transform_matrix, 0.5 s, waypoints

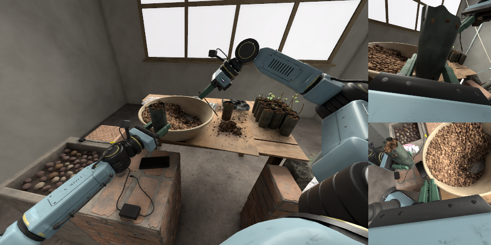R 458 -398 309, 48 44 -76, 67 -75 0, 2. L 508 -226 206, 33 -94 10, -94 -33 0, 59. Camera 94 -51 498, 69 -48 -54, -57 -82 0
right matrix: 0.568 0.667 0.483 0.458 0.505 -0.745 0.435 -0.398 0.650 -0.003 -0.760 0.309; gripper: 0.002
left matrix: -0.036 -0.945 0.326 0.508 0.097 -0.328 -0.940 -0.226 0.995 -0.002 0.103 0.206; gripper: 0.059

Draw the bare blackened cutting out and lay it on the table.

right matrix: 0.689 0.659 0.302 0.441 0.603 -0.752 0.266 -0.477 0.402 -0.002 -0.916 0.209; gripper: 0.003
left matrix: -0.036 -0.944 0.327 0.508 0.097 -0.329 -0.939 -0.226 0.995 -0.002 0.104 0.207; gripper: 0.053
